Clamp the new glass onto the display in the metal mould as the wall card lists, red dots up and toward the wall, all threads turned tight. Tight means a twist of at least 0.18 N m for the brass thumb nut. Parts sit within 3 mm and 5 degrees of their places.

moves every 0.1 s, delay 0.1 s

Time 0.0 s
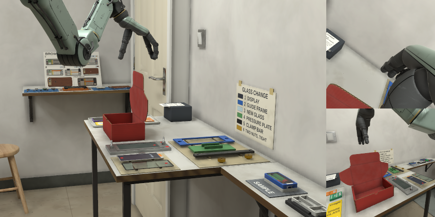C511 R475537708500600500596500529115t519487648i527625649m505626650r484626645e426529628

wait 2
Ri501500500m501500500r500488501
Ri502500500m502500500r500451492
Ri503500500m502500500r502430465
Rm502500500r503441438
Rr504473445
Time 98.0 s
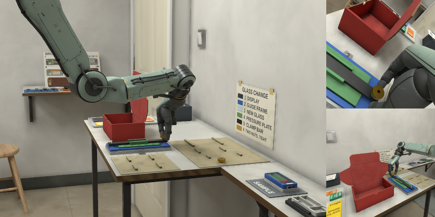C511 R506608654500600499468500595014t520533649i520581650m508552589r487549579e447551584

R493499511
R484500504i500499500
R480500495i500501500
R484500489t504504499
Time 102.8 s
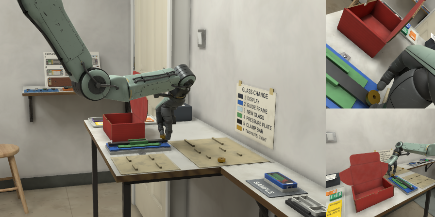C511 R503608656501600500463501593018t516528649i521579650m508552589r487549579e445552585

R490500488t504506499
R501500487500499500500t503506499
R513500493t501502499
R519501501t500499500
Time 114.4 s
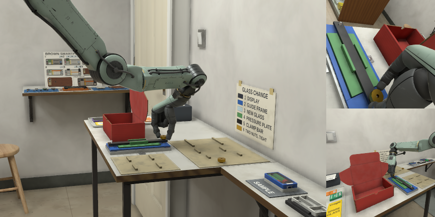C511 R503609654500600500418500557014t520533649i520579650m508552589r487549579e460540595

hold
hold
hold
Rt500504500i501495500
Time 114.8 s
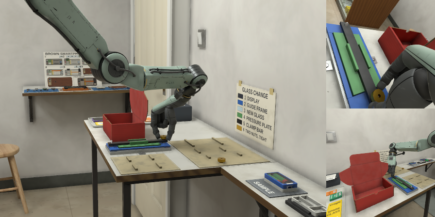C511 R503609654500600500416500555014t520533649i520579650m508552589r487549579e460539596

Rt500507500i501494500
Rt500501500i501494500
R500500500500502500500t500502499i500498499
R500500500500510500500t501512496i502489496m500500498r500500499
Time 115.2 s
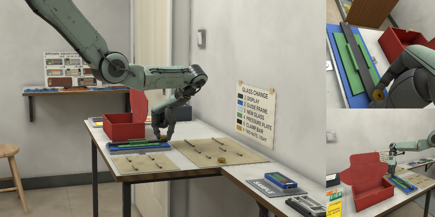C511 R503609654500600500417500556011t520534649i521575651m508552589r487549579e460540595

R501500500500518500500t502523493i503480493m500500496r500500496
R500500500500522500500t503529490i504474490
R500500500500523500500t503527491m500500496r500500496
R500500500501523499500m500500496r500500497
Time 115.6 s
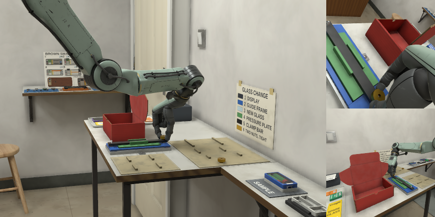C511 R503609654500600499439500579008t519536648i521574650m508552585r487549575e453547589

R500500500500523499500m500500496r500500497
R500500500500523500500t504527491m500500496r500501497
R500500500500523500500
R500500500500523499500m500500496r500501497
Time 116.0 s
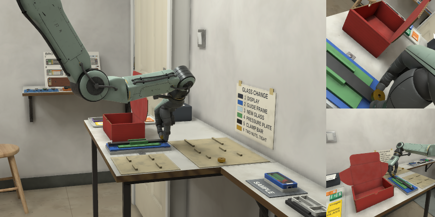C511 R503609654500600499470501596008t518536648i521574650m509552580r487550571e444553583

R500500500500523499500
R500500500501523500500t505527491m500501497r500501497
R500500500501523500500
R500500500500523499500
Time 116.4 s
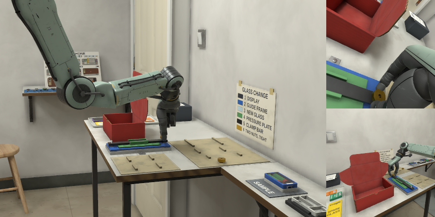C511 R503609654499600500506500600008t517536648i521574650m509553577r487551568e434558578

R500500500500522499500
R501500500500523500500t508527491m500501499r500501499
R501500499500522500500
R501499499500513499500
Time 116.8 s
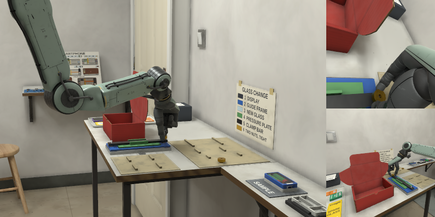C511 R503609654500600500539500592009t515536648i521574650m509554576r487552567e426561575

Rt510527491
R501500499500501500500
hold
R501499499499500500500t509521494i503481494
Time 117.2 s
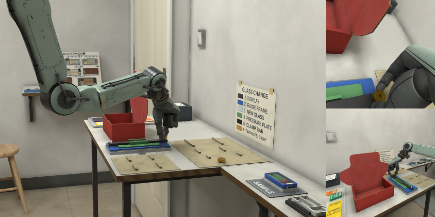C511 R503609654500600500542500591009t515536648i521574650m509554576r487552567e425561575

R502500499499496500500t503507498i501493498
R503500498499491500500t500499500i500500499
R502499498500486500500i500501500
R502499498500483500500t499499500
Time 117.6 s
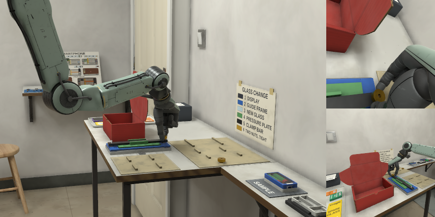C511 R504609654500600500530500595012t516535648i521576650m509554576r487552567e428560576

R501500498500482501500t499499500i499500500
R500500499500483501500t499497500i499501500
R499501500500489500500t501494500i499505499m500498503r500498504
R500500500t503493500i499509499m500499505r500497507
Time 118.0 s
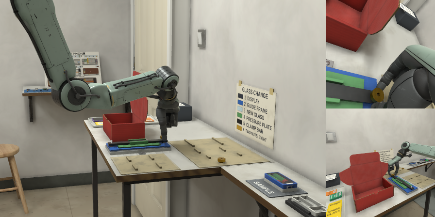C511 R504609654500600500509500600015t515532648i520579650m509554576r487551568e433558578

Rm499499509r500497509
Rt503497500i500504500m499499509r500499507
R500500500500497500500t502501500i500499500m499500509r500500506
R499500500499485501500t501504500i500499500m500500505
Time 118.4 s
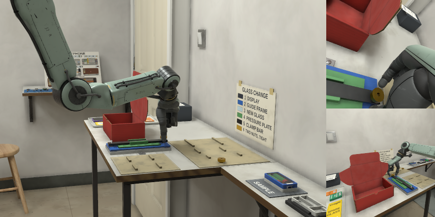C511 R504609654500600500506500600023t519527648i520586650m508552587r487549578e434558578

R499500500499472501500t501512499i501492499m500501500r500500499
R501500501500466500500t501500500i500499500m500500501r500500501
R501500501500465501500t500501500i500498500m500500501
R500499500500465501500t501508498i501492499m500500499r500500499
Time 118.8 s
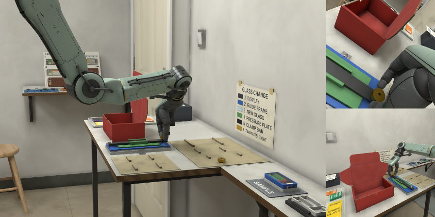C511 R504609654500600499459501591017t520532648i520583649m508552589r487549579e447551585

R499499500500465501500t500501501i500499501m500500501r500500501
R499499500500465501500t500501501i500498501
R499499501500468501500t499495501i499498501r500500501
R500499501500481501500i501492500
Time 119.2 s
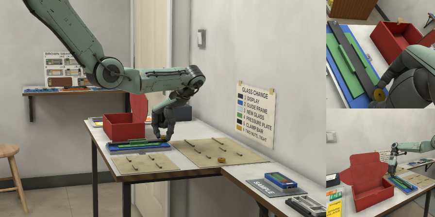C511 R503609654500600500419500559013t520534649i520580650m508552590r487549580e459540595

R500499500499494500500i501490500
Rt500502500i500498500
Rt501512497i501490496m500500498r500500498
Rt502522494i503481492m500499496r500500496
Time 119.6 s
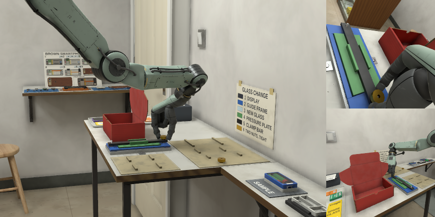C511 R503609654500600499416500554011t520534649i521575650m508552590r487549579e461539596

Rt503527492i505474490
Rt502525492m500500496r500500496
R500499500500502500500t502524492m500500496r500500497
R500500499500510500500m500500496r500500497
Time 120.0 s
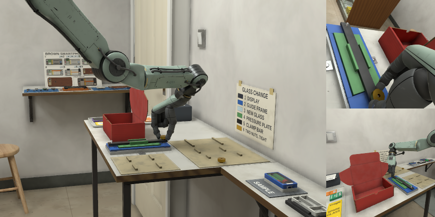C511 R503609654500600499417500555008t521536648i523575650m508552584r487549574e461539596

R500500499500518500500m500500496r500501497
R500500499500522500500
R500500500500523500500m500500496r500501497
R500500500500523499500
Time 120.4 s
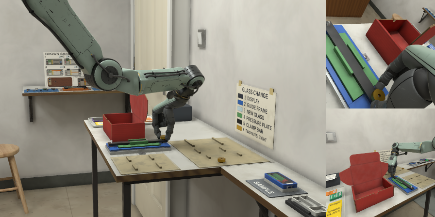C511 R503609654499600499438500578007t516537648i524574650m508552580r487550571e454546589

R500500500500523499500t508523492m500501497r500501497
R501500500500523500500
R501500500500523500500t512523493m500502498r500501498
R501499499500523499500
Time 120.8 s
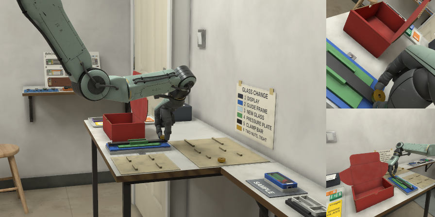C511 R503609654499600499469501595006t512537647i524573650m508553577r487551568e444553583

R500499499500523499500t515523493i501477491
R500500499500523499500
R501500499500524499500
R501500499500524499500t517524492i501477491r500501500
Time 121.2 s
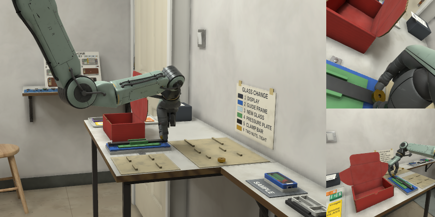C511 R503609654499600499504501600007t512537647i524574650m508554576r487551567e435558579

R501500499500524499500
R501500499500524499500
R501500499500522499500t519525492i502478491
R501500498500514499500
